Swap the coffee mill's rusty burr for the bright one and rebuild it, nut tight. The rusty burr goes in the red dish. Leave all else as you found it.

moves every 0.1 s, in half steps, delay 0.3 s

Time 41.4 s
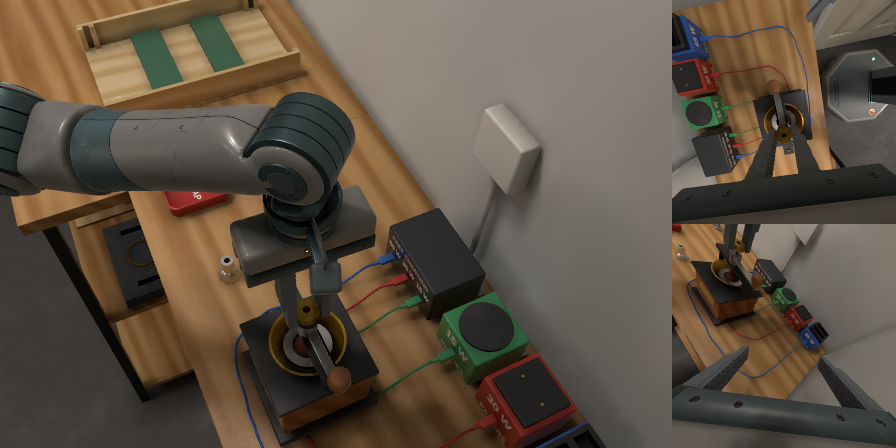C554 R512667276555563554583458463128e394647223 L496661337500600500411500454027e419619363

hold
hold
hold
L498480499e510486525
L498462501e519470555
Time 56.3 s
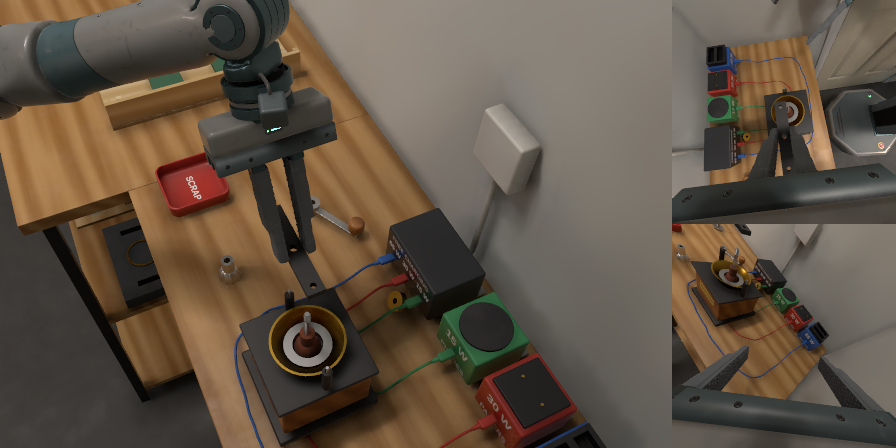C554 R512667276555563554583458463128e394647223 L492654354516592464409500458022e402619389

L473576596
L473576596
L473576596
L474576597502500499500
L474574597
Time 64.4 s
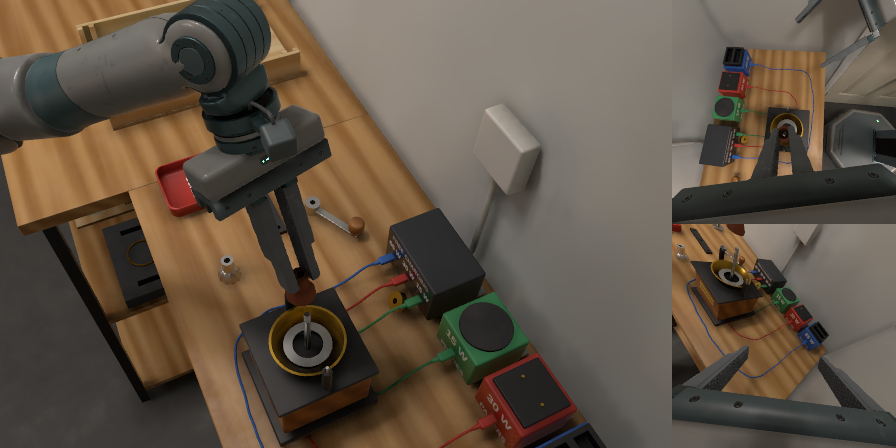C554 R512667276555563554583458463128e394647223 L493646341525592470422500437017e404623380

L431542612502476501500e403512555
L434550611502476501500
L434556609502476501500
L436558607500476500500
L435560607500478500500
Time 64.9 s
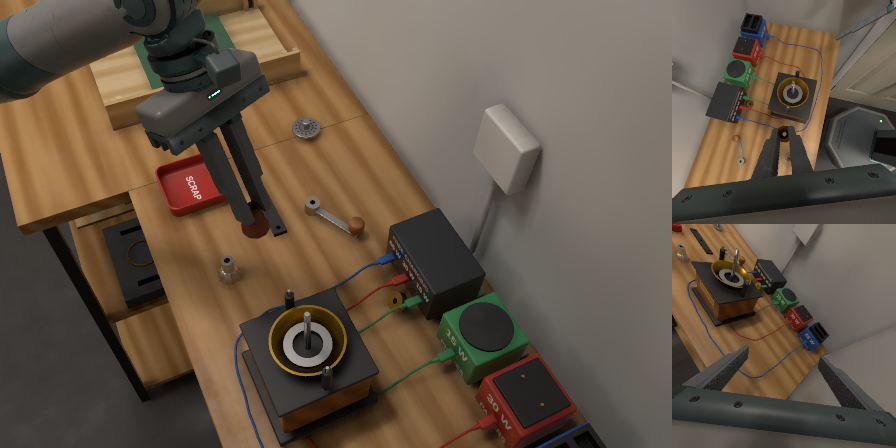C554 R512667276555563554583458464128e394647223 L479650365528593475434500425016e387626393

L435560607500478500500
L435560607502476501500
L436560607502476501500e414496521
L436560607501476498500e417492517
L437560605501478498500e422492514
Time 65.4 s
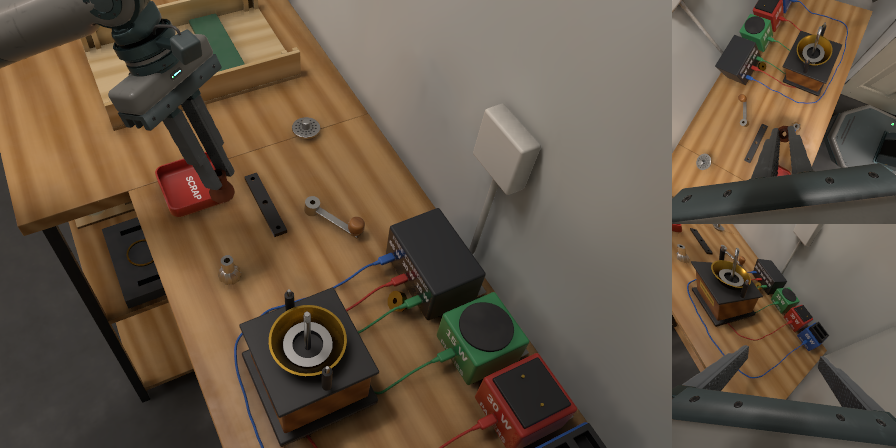C554 R512667276555563554583458464128e394647223 L465664389532593480448500415016e365628400

L439564598501478498500e433494505
L446568587501480498500
L461568562501486498500
L476562535
L490542514502496501500
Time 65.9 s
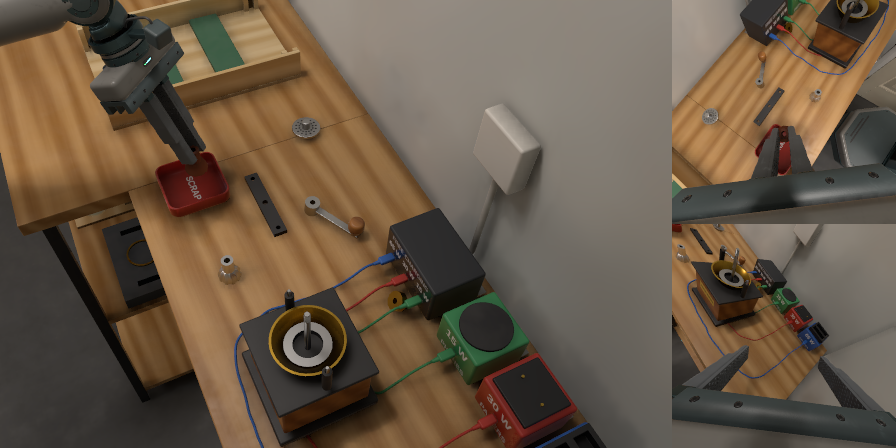C554 R512667276555563554583458464128e394647223 L452678412536592485463500407016e347627403

hold
hold
hold
hold
hold
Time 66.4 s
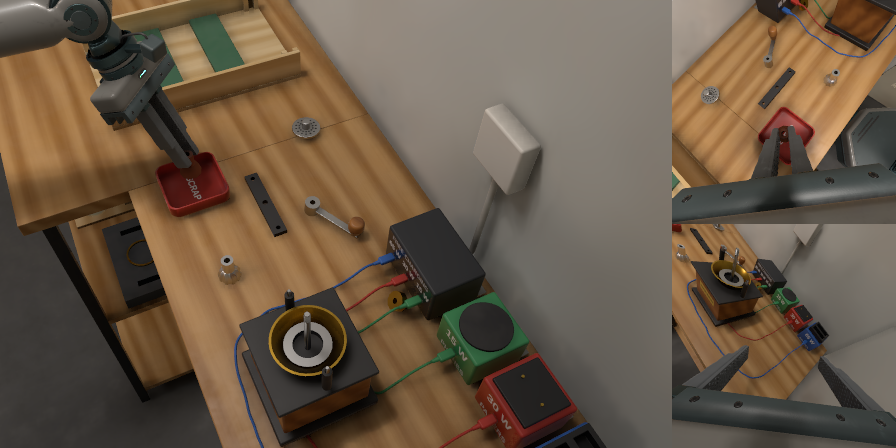C554 R512667276555563554583458464128e394647223 L448688419537592488468500405016e342627401

L499496496
L502496494
hold
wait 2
L497518497
L497538497
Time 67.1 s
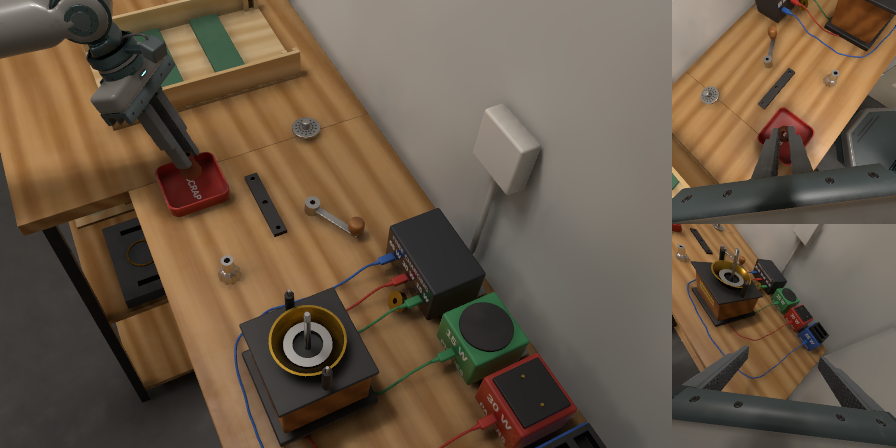C554 R512667276555563554583458464128e394647223 L448688419537592488468500405016e342628401

L497548497
L499540498
L498528499
L499520498
L499512498
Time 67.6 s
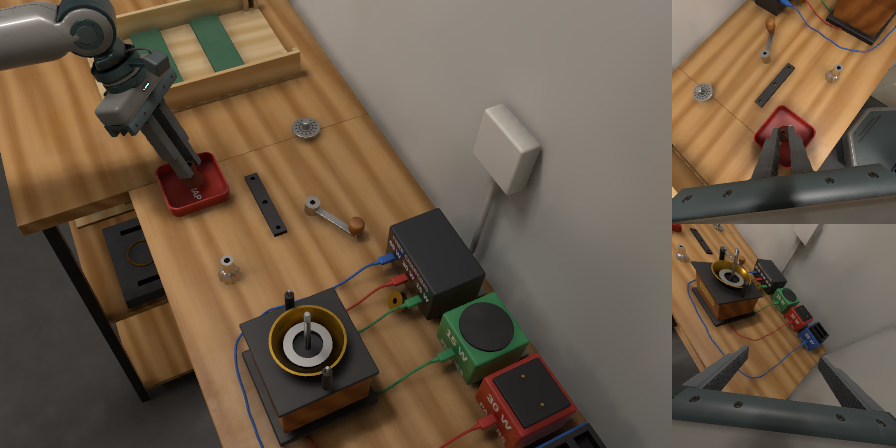C554 R512667276555563554583458464128e394647223 L448695418537592487468500405016e343629399

L499504498
hold
hold
L499500498500500500519
hold
hold
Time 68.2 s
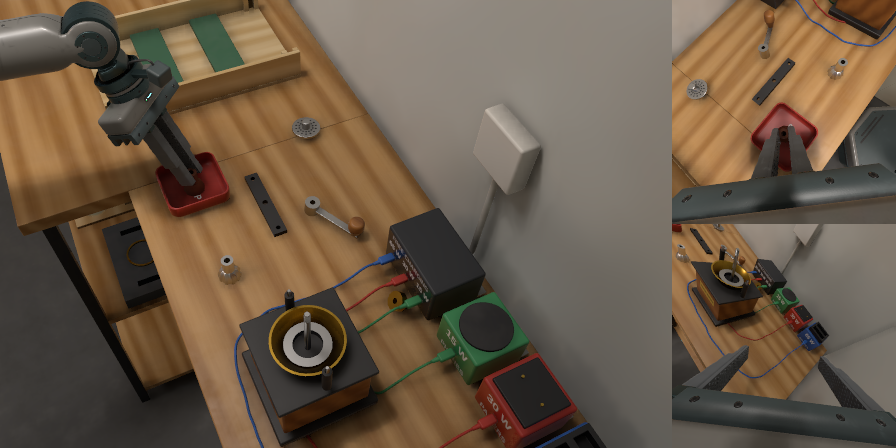C554 R512667276555563554583458463128e394647223 L448698418537592488468500405016e343630398

hold
L498490499
L498480499
L498468499
L501464498
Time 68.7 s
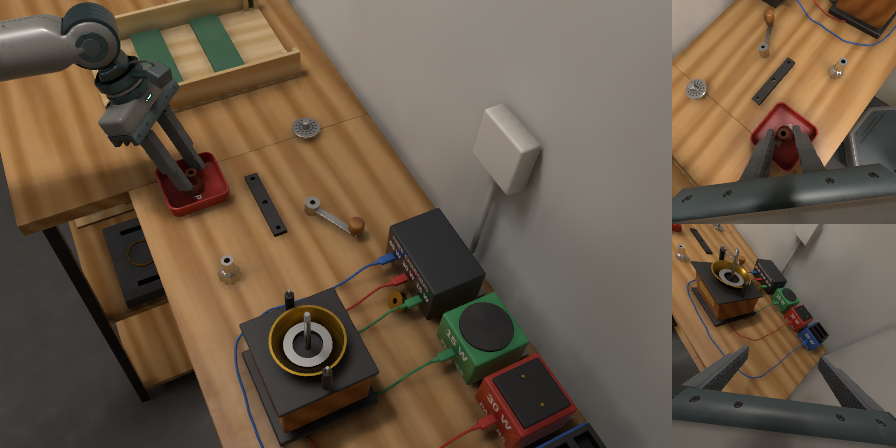C554 R512667276555563554583458464128e394647223 L448699418537592487468500405035e343630398

L506456485500502500500
L516446463500504500500e508496510
L528448433500510500500
L540464403500514500500
L550484383500516500500
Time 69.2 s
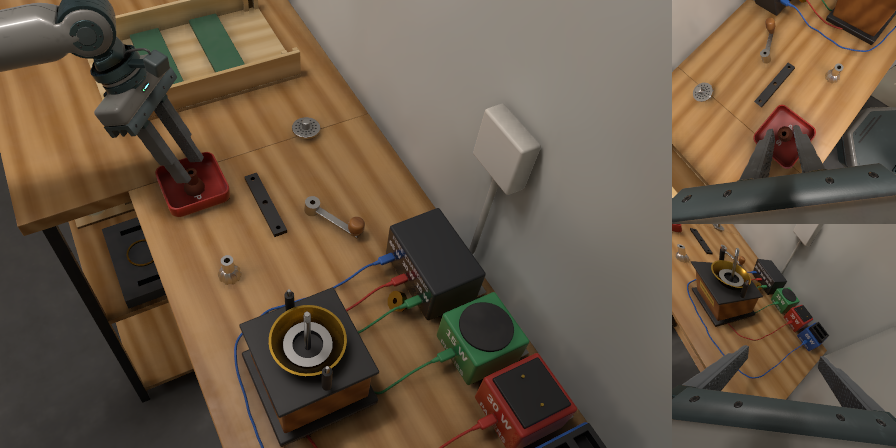C554 R512667276555563554583458464128e394647223 L448693418537592488468500405035e343629399

L554492374500518500500
L557496372500518500500
L556494374500518500500e559520458
L546508390500514500500e552518460
L534524420500510500500
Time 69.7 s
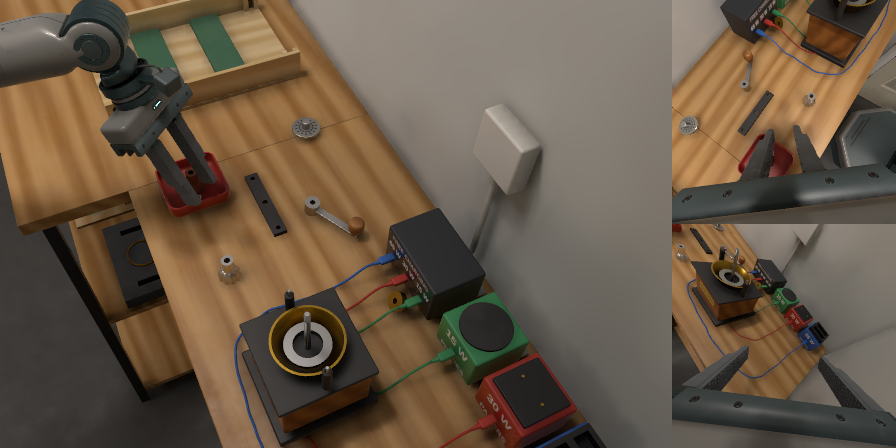C554 R512667276555563554583458463128e394647223 L457686399535592484459500409035e349632395

L517532453
L508522479
L502508492499502498500
hold
hold
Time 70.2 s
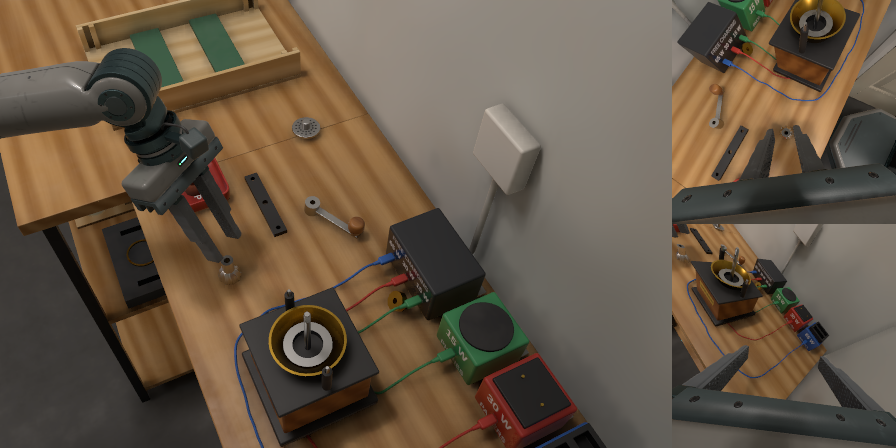C554 R512667276555563554583458463128e394647223 L466690378533592481451500413035e359636387

hold
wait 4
L498498501
hold
hold
hold
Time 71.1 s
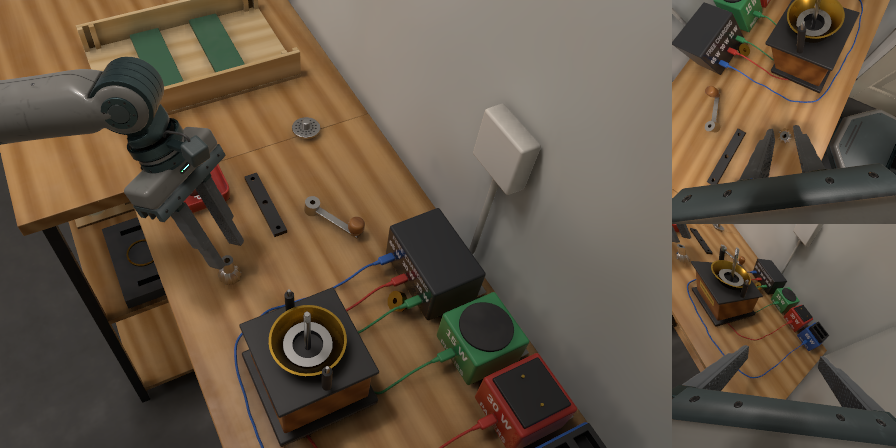C554 R512667276555563554583458463128e394647223 L467691377534592480450500413035e359636386

L496522501
L493542502
L493550502
L498538501
L498522499
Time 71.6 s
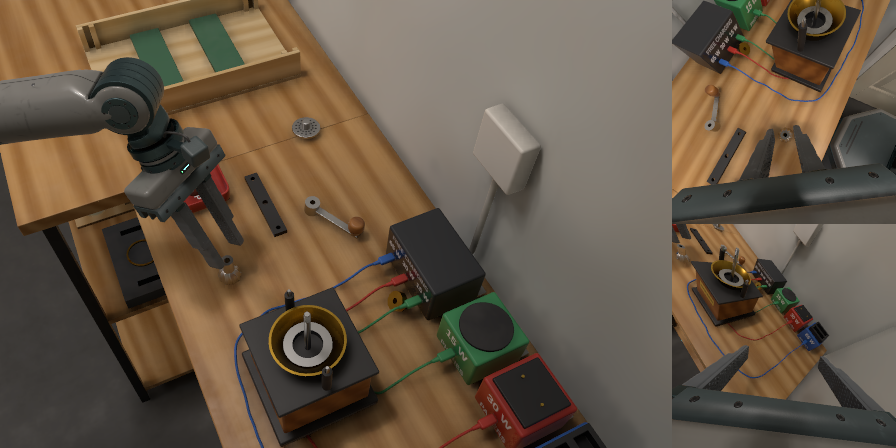C554 R512667276555563554583458463128e394647223 L466693377534592480450500413035e359636386

L498510499
hold
hold
L498498499502500501465
hold
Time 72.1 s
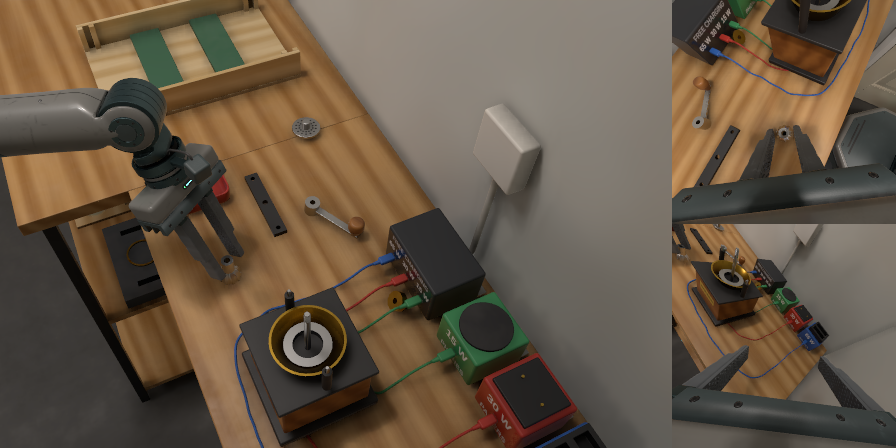C554 R512667276555563554583458463128e394647223 L466700378534592480450500413035e358637384

hold
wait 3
L501482498
L501464496
L507434489500502500500e512490516
L512414476500506500500e526488519
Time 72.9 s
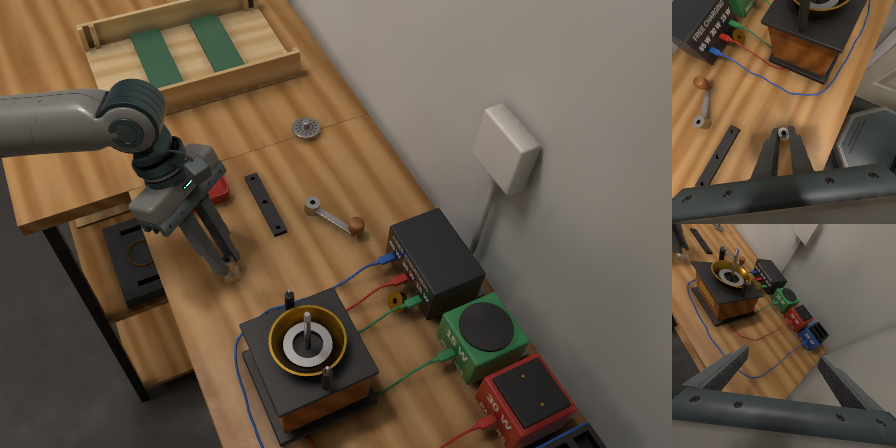C554 R512667276555563554583458463128e394647223 L466700378534592481450501413017e358637384

L527400460500512500500
L537398446499516502500
L546400436499520502500
L547402432499520502500
L547402432500522500500
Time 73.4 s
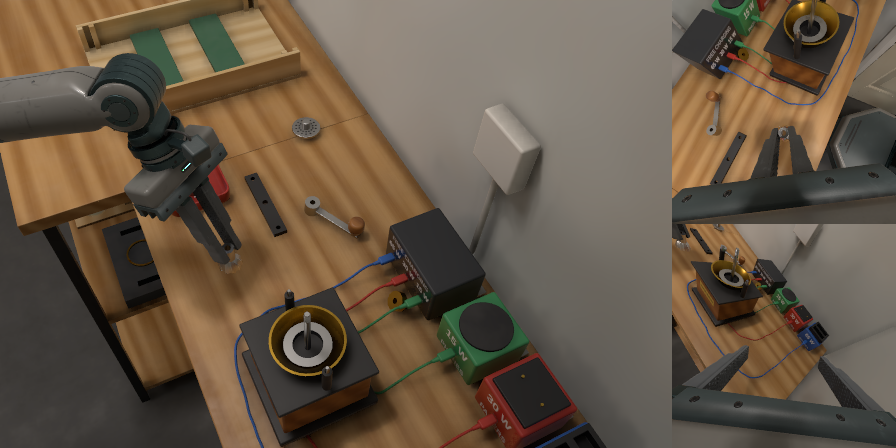C554 R512667276555563554583458463128e394647223 L468686374533592480447501415017e361636387

L545402431500520500500e588476494
L545402433500520500500e591470493
L548404430498520499500e594468488
L550410428498522499500
L553420423498522499500
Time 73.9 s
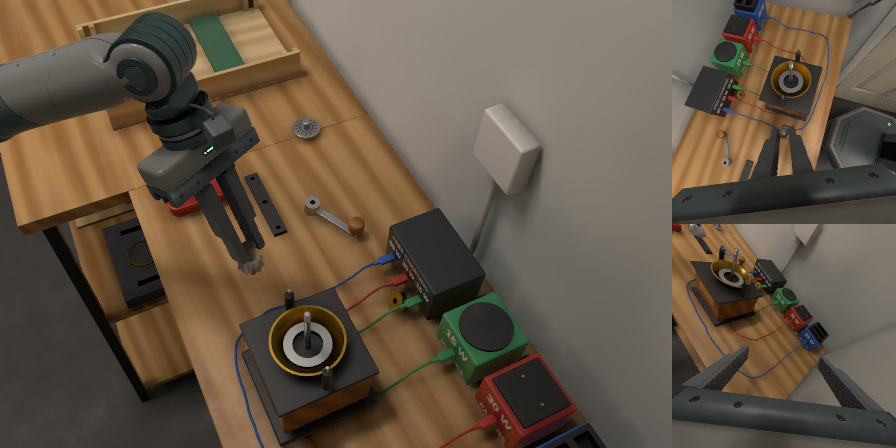C554 R512667276555563554583458463128e394647223 L478665361529593476435500424017e379632386

L557448418499520498500
L556480420499518498500
L541516438501512498500
L524534465501508498500
L508530486
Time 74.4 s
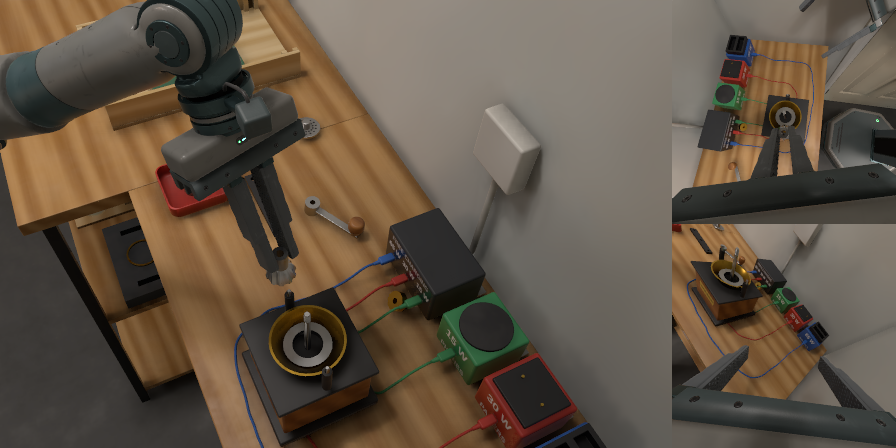C554 R512667276555563554583458463128e394647223 L490647345525592471424500435017e400625381

hold
L498502499
hold
hold
hold
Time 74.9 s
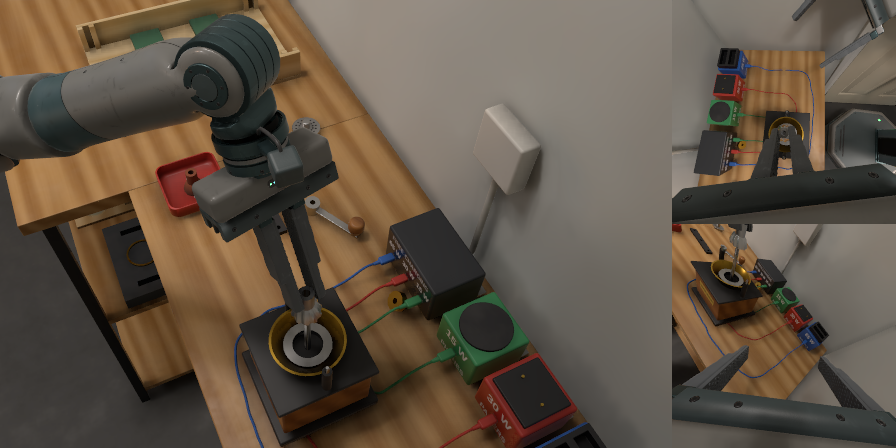C554 R512667276555563554583458463128e394647223 L496652336524592469420501440017e404625375

hold
L498500501
L497504503
L497508503
L498508501
L498508499
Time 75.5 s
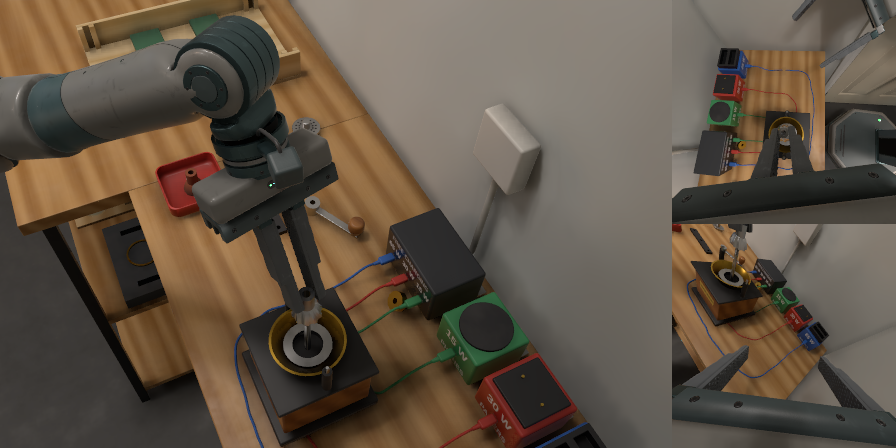C554 R512667276555563554583458463128e394647223 L496652336524592469420501440017e404625375

L498506499
L498504499
hold
hold
hold
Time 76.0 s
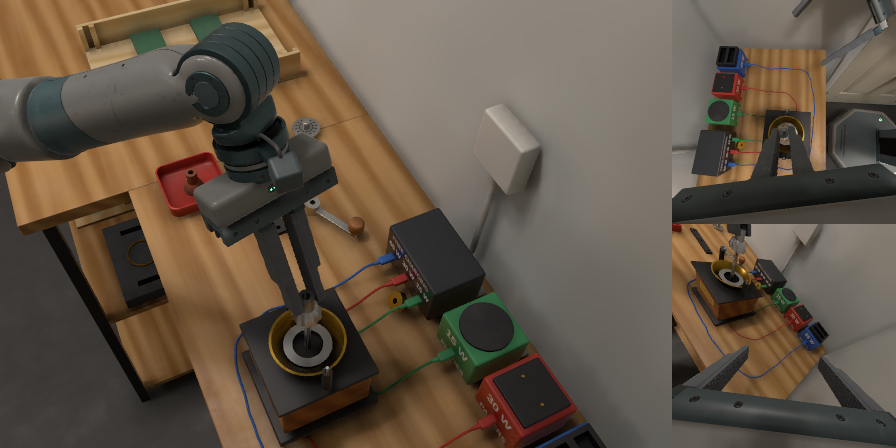C554 R512667276555563554583458463128e394647223 L496655337524592469420501440017e403626375

L498506499
L498514499
L496518499
L498514499
hold
L498502501
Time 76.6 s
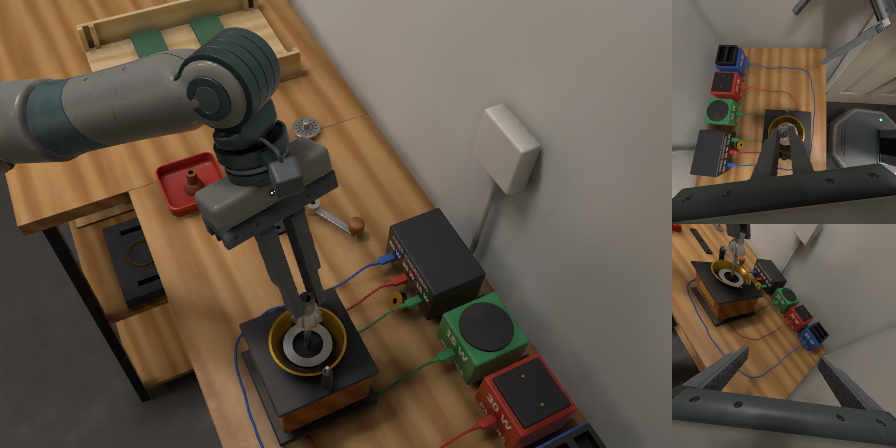C554 R512667276555563554583458463128e394647223 L496656337524592469420501440017e403626375

hold
hold
hold
L498518499e497500503
L498540499e491506502
L496560499
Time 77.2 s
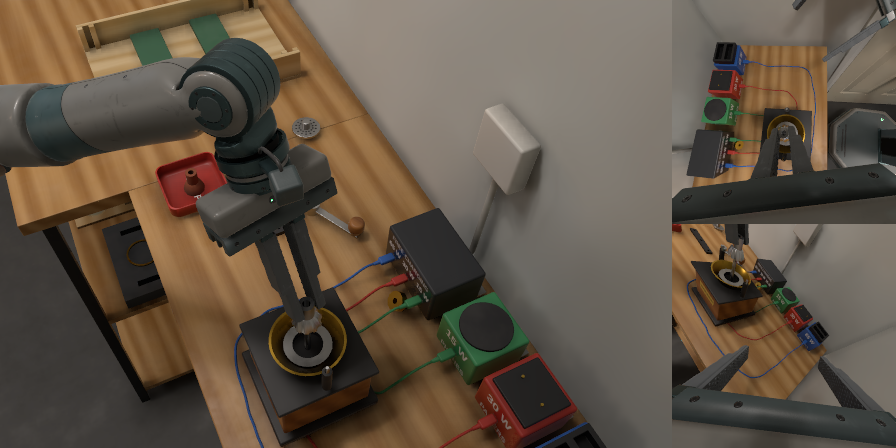C554 R512667276555563554583458463128e394647223 L496658337524592469420501440017e402627375

L496562499
L496556499
L498544499500500500500
L498534499
L498526499
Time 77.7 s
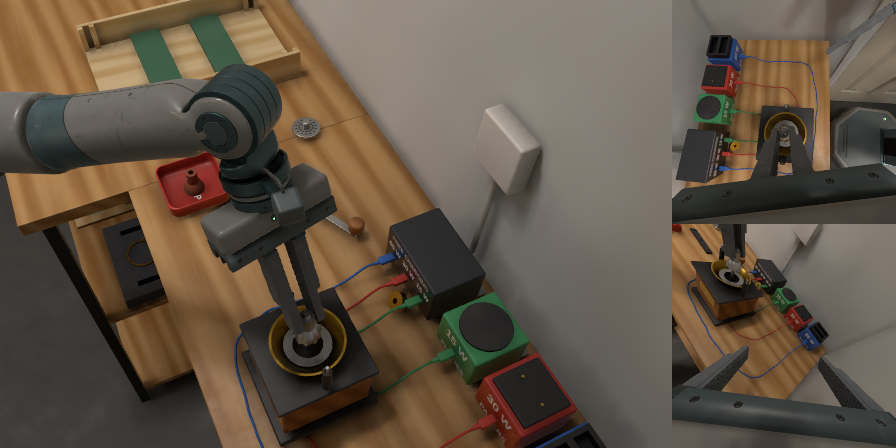C554 R512667276555563554583458463128e394647223 L496667337524592469420500440017e400628374

L498516501
hold
hold
hold
L498498499
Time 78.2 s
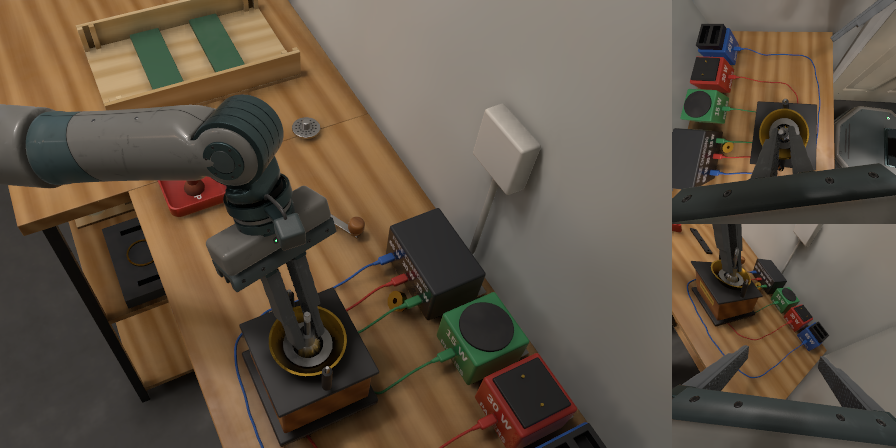C554 R512667276555563554583458463128e394647223 L496675337524592469420500440017e398630373

L498498499500500500518
hold
hold
hold
L498482499
L498454499
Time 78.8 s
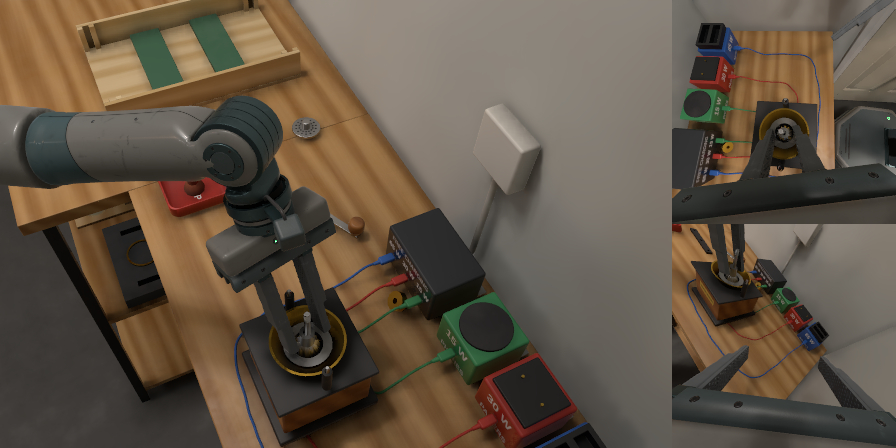C554 R512667276555563554583458463128e394647223 L496675337524592469420500440035e398630373

L498424499
L498402499e529476516
L494408515500500500507
L489434543500504500500
L479476571499506502500
L475514593500508500500
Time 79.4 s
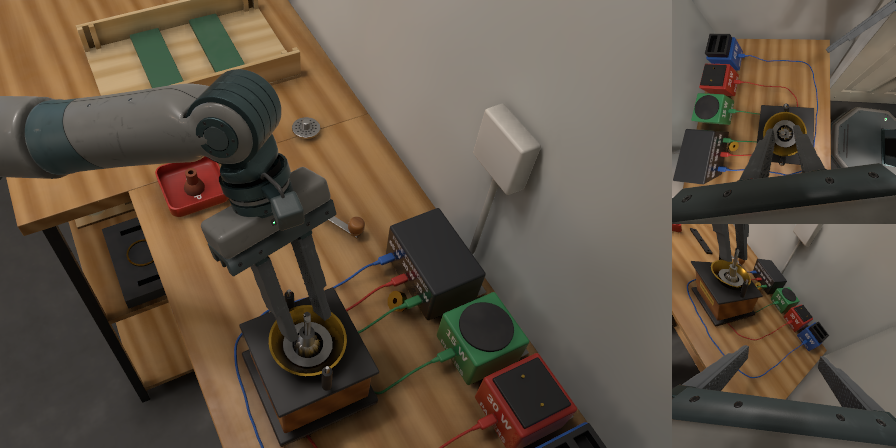C554 R512667276555563554583458463128e394647223 L496665336524592469420500440035e400628374

L472540604500508500500
L469554608500510500500
L469558608500510500500
L471558608500508500500e463488554
L472556606500508500500
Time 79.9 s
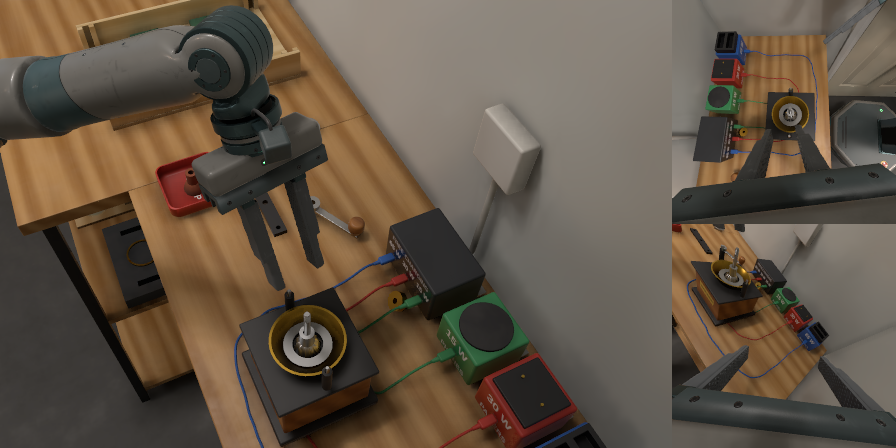C554 R512667276555563554583458463128e394647223 L492660351523592468418501443042e397625384

L471554608500508500500
L471554608500508500500
L471556608502508501500
L472556606502510501500
L472554606502510499500
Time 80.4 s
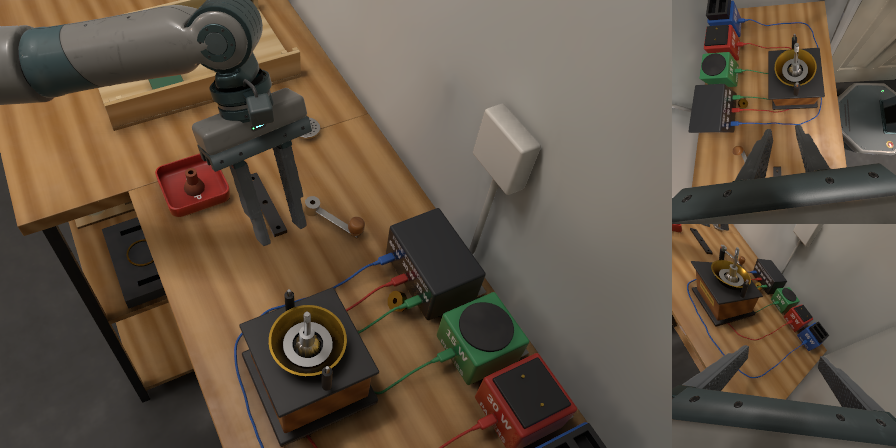C554 R512667276555563554583458463128e394647223 L486673375520592466414500449042e389623395

L471556602501508498500
L472560598500508500500
L478562577
L487560550502504501500
L492546523
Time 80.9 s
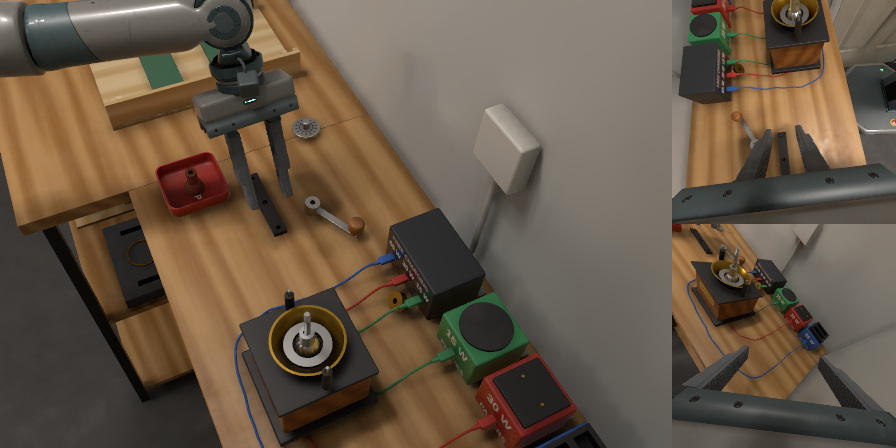C554 R512667276555563554583458463128e394647223 L481686399518592465411500455042e386619402

L496528507
hold
hold
hold
hold
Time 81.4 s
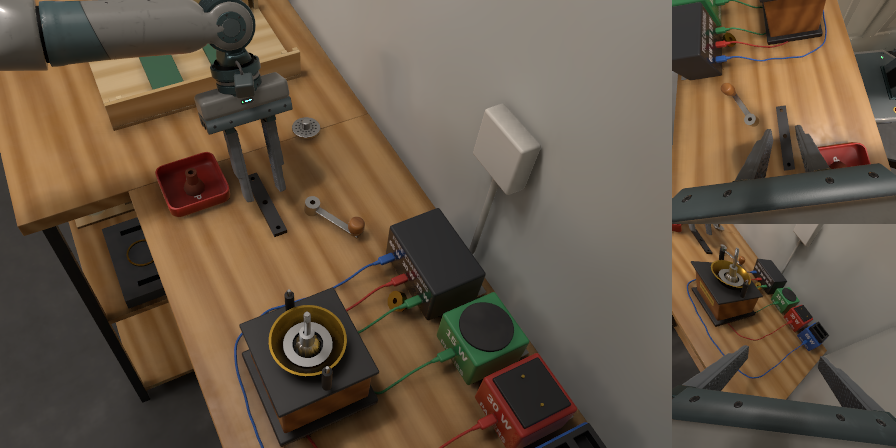C554 R512667276555563554583458463128e394647223 L478698410516592464409500458042e389617403

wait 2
L497514497
L497532497
L499538496
L501530498
L501516498
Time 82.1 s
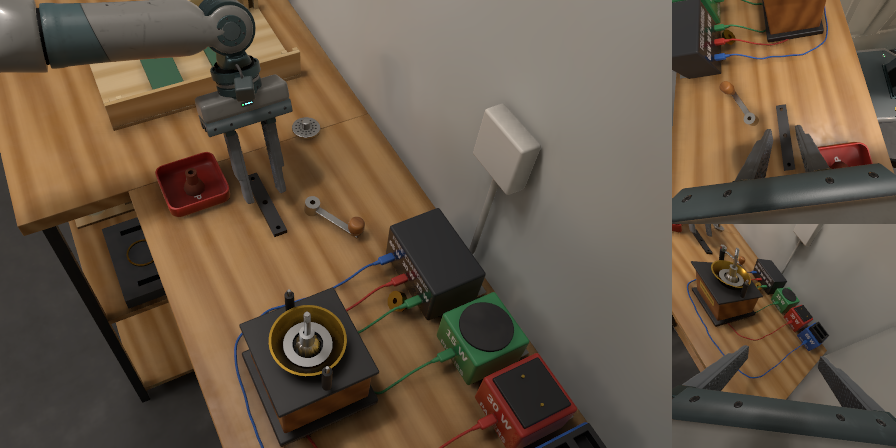C554 R512667276555563554583458463128e394647223 L478699410516592465409500458042e389617403

hold
hold
hold
L498496499500500500460
L498496499500500500460
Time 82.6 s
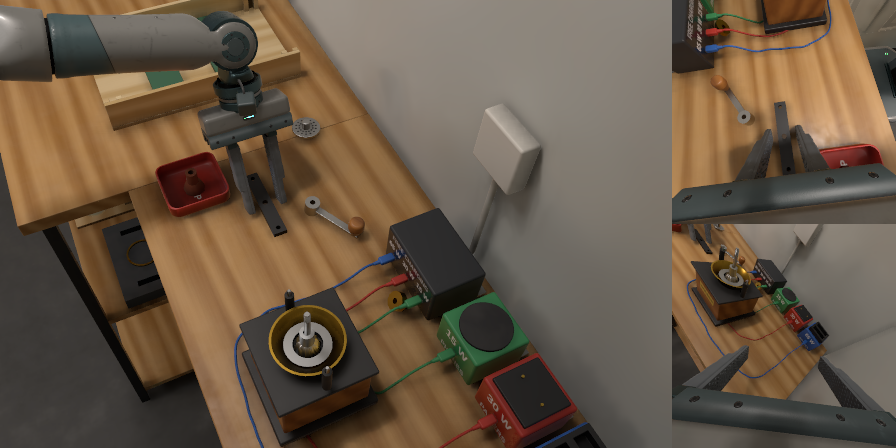C554 R512667276555563554583458463128e394647223 L478705409516592465409500458042e392618400

L499496498500500500460
hold
hold
hold
hold
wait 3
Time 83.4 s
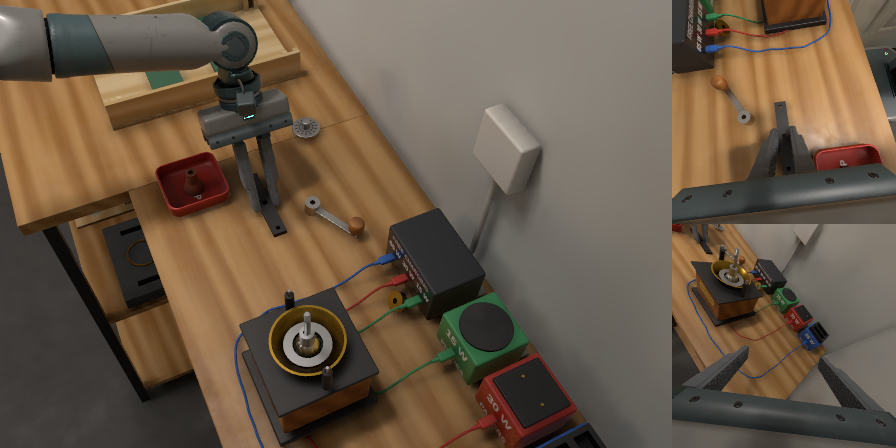C554 R512667276555563554583458463128e394647223 L478705409516592465409500458022e392618400

hold
L499480498
L499462496
L503434480
L507414458e475500516
L514404431e480504507
L520404410e490506497
L526408395498500499500e506508485
L527412391
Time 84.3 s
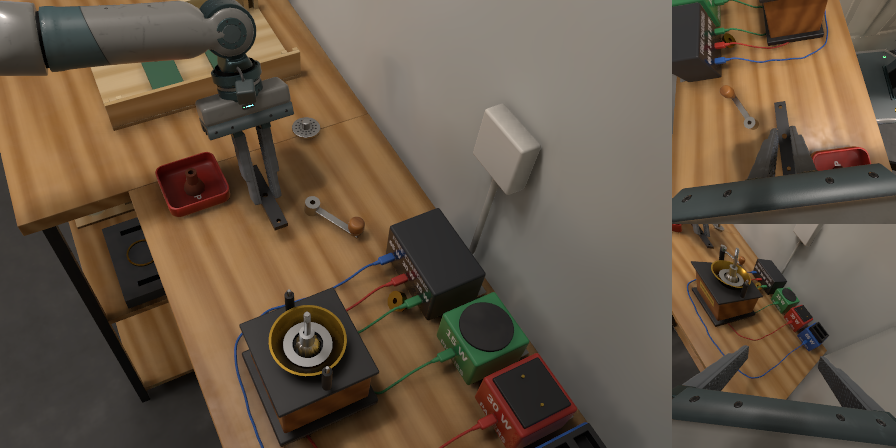C554 R512667276555563554583458464128e394647223 L478696407516592465409500458022e388618402

L527414391
L524414393
L524414395
L526412393
L527414391
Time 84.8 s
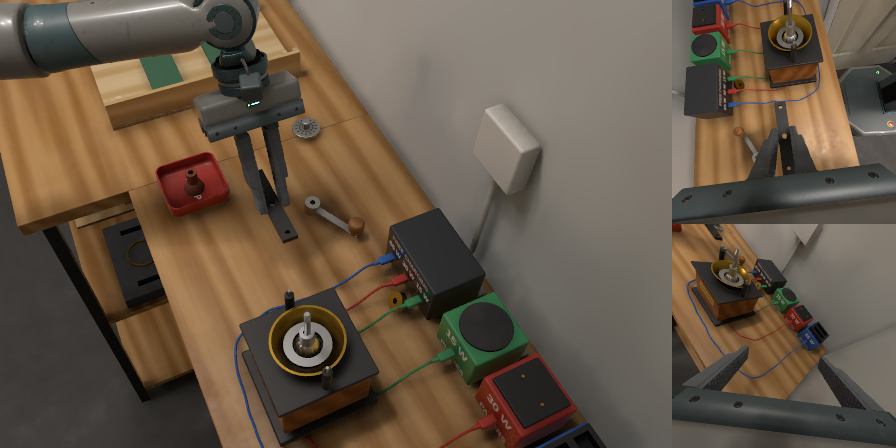C554 R512667276555563554583458463128e394647223 L484676386517592465410500457022e388620400

L527418389
L526430385
L527442381
L528468377e553500440
L529492382e545502438
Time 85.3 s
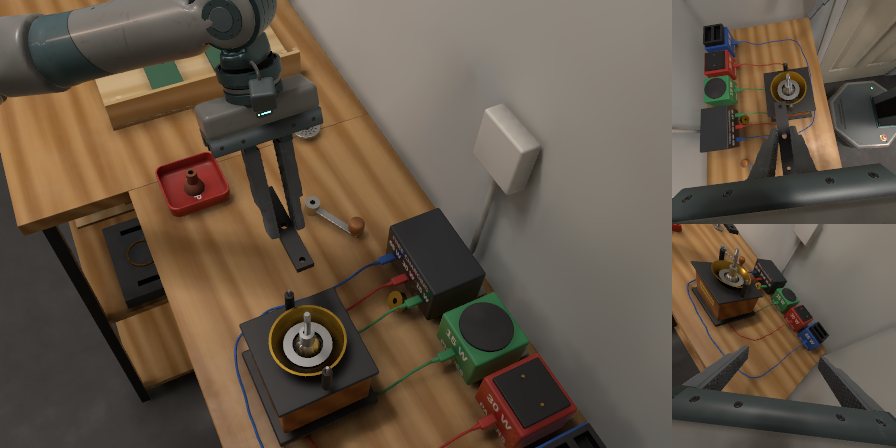C554 R512667276555563554583458463128e394647223 L489658363517592465410500457022e397620393

L522522411
L512540445
L502536478
hold
hold
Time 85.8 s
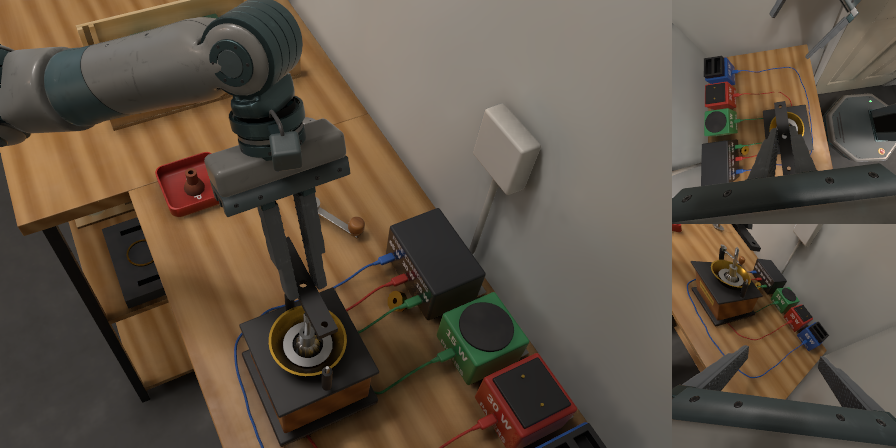C554 R512667276555563554583458463128e394647223 L496653338516592465409500458022e408621380

hold
hold
hold
hold
hold
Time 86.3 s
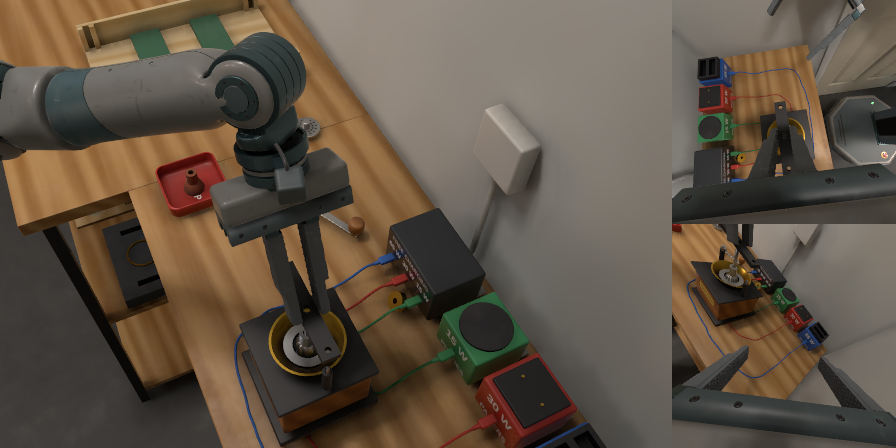C554 R512667276555563554583458463128e394647223 L496658335516592465409500457022e407622377

hold
hold
L498498501
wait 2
L496500501
L495504503
L498506501
L498508501
L498508499
L498508499
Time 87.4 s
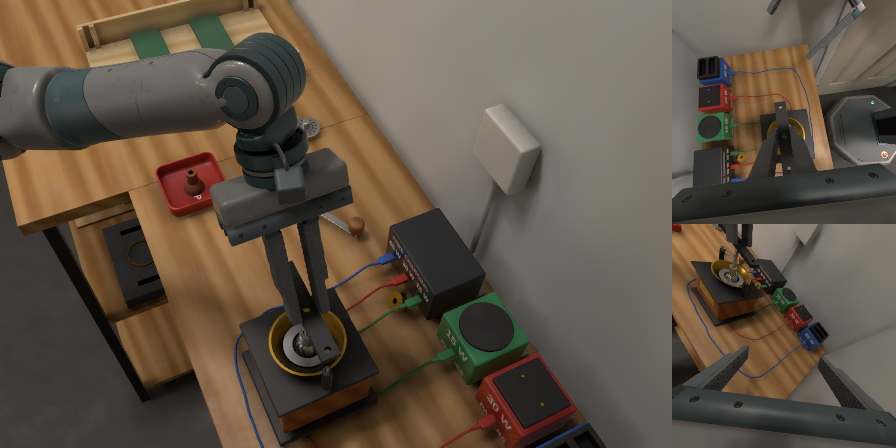C554 R512667276555563554583458463128e394647223 L496658335516592465409500457022e406623378

hold
hold
hold
L496506501
L496514501
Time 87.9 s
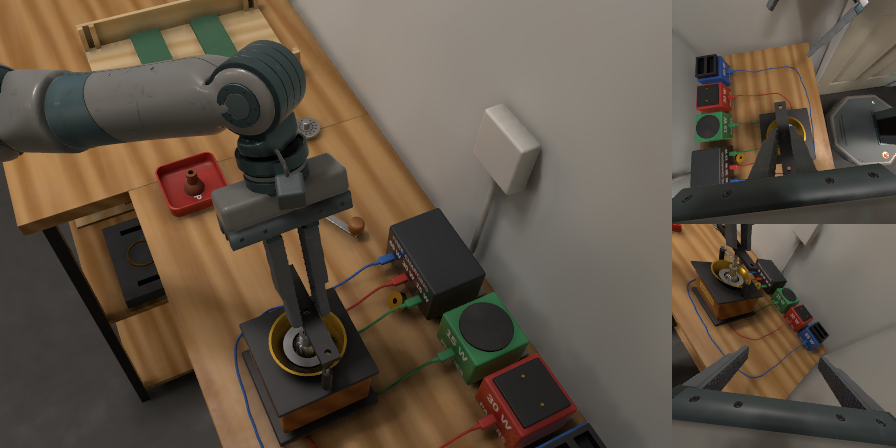C554 R512667276555563554583458463128e394647223 L496660335517592465409500457022e406623377

L496518501
L498514501
L498508501
hold
hold
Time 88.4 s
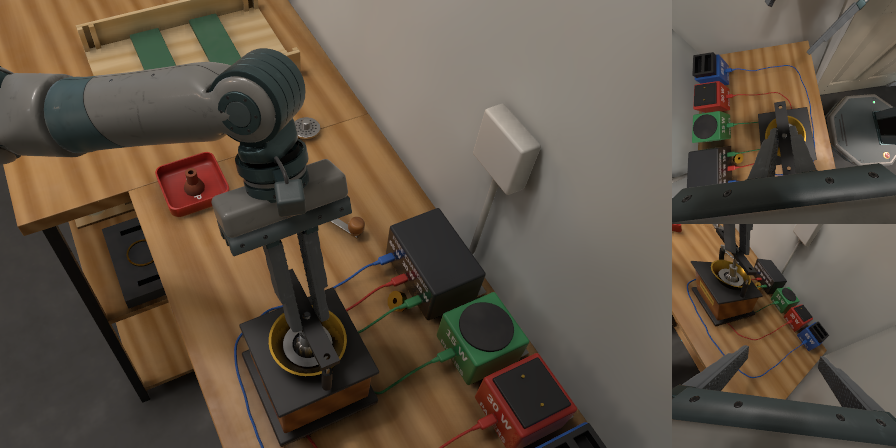C554 R512667276555563554583458463128e394647223 L496663335517592464409500458022e405624377

hold
L498504501
L497502503
L497500503
L495500503
L496500501
L496500499
hold
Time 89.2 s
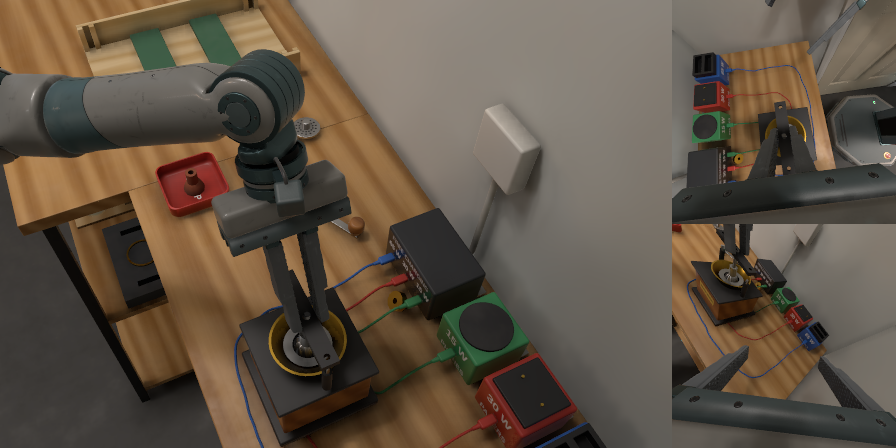C554 R512667276555563554583458463128e394647223 L496663335517592464409500458022e405624377

L499500498
hold
L500500500
hold
L501500502
L499502502
L498504501
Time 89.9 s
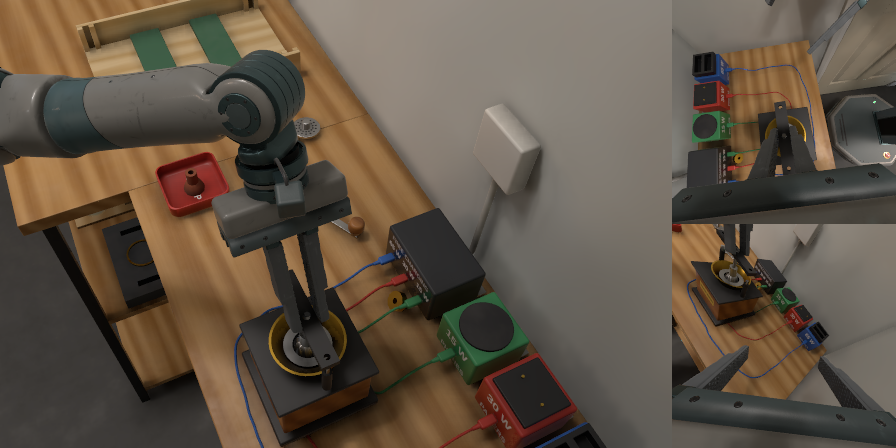C554 R512667276555563554583458463128e394647223 L496663335517592465409500457022e405624377

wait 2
L498502501
L499500502
L499500504
hold
L497500505
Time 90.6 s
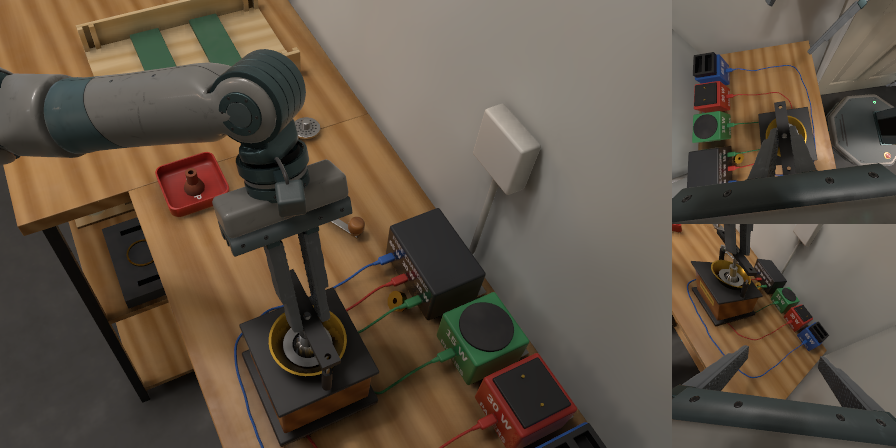C554 R512667276555563554583458463128e394647223 L497663336517592464409500458022e405624377

hold
L495500503
hold
L496500501
L496500499
L498500499
hold
L498502501
L498504501
hold
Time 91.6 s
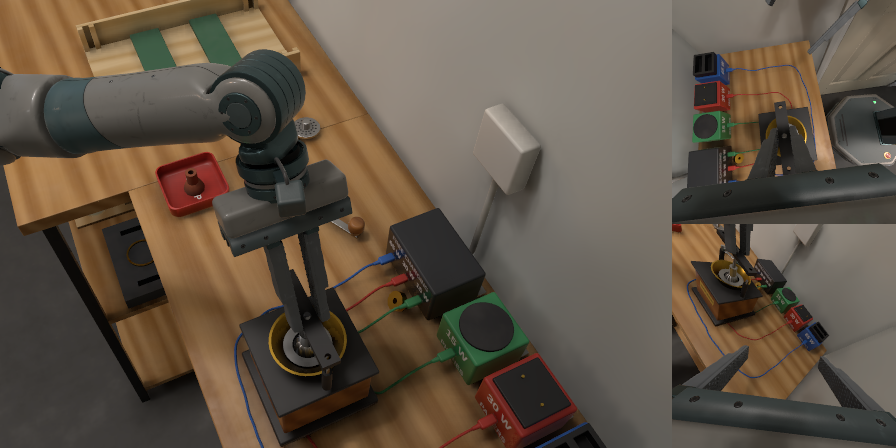C554 R512667276555563554583458463128e394647223 L497663336517592465410500457022e405624377

L498506501
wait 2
L495502503
L493500502
L494500500
L496500499
L499500498
hold
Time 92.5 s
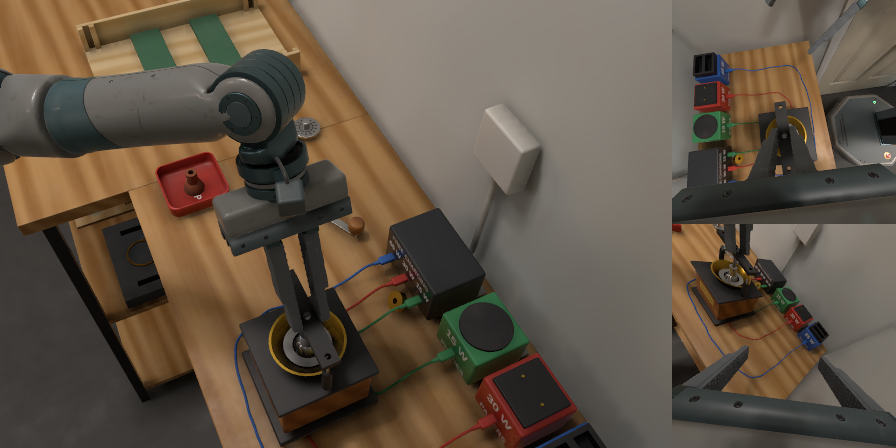C554 R512667276555563554583458463128e394647223 L497663336517592464409500458022e405624377

L500500500
L501500502
L501500504
L498500506
hold
